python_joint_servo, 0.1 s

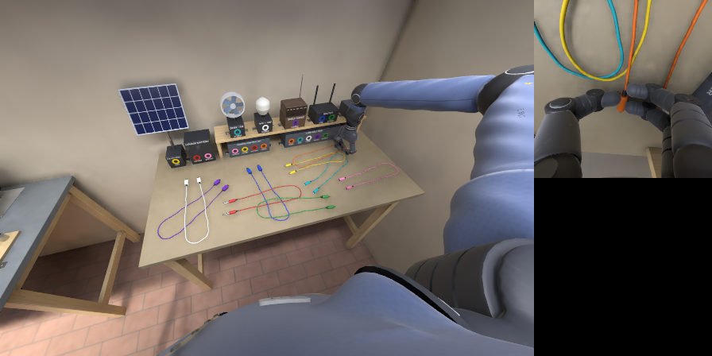R joints 97 59 -120 79 -64 -3 97, 815 -681 857, 11 -16 -98, 97 24 6, 6, tips 0 -15 158, 15 14 159, -15 14 160. Torso joints 752. Base. Head -15 49. Camera 132 -29 1564, 63 -16 -76, -26 -97 0
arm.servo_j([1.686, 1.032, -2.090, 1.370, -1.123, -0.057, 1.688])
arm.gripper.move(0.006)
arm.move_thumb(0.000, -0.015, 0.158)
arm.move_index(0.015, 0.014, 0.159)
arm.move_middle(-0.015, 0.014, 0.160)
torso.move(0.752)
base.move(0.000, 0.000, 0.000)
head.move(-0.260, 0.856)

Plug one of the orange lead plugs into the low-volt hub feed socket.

arm.servo_j([1.718, 1.052, -2.076, 1.414, -1.165, -0.066, 1.695])
arm.gripper.move(0.000)
arm.move_thumb(0.000, -0.013, 0.157)
arm.move_index(0.015, 0.012, 0.159)
arm.move_middle(-0.015, 0.012, 0.159)
